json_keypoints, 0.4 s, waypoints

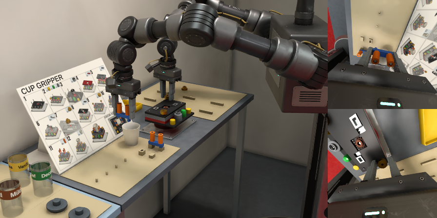R 531 -94 97, 0 0 -100, 77 -64 0, 33. L 661 219 150, 0 0 -100, 88 -47 0, 55. Base. Camera 455 1579 728, 5 -92 -38, -100 -5 0
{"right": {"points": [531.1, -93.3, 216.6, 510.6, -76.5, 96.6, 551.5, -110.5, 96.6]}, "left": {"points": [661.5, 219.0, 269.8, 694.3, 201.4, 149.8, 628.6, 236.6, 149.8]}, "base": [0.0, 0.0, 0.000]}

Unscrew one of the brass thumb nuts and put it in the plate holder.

{"right": {"points": [530.6, -93.4, 216.2, 515.9, -86.5, 96.2, 544.8, -101.3, 96.2]}, "left": {"points": [661.4, 218.7, 270.1, 691.6, 202.5, 150.1, 631.2, 235.0, 150.1]}}
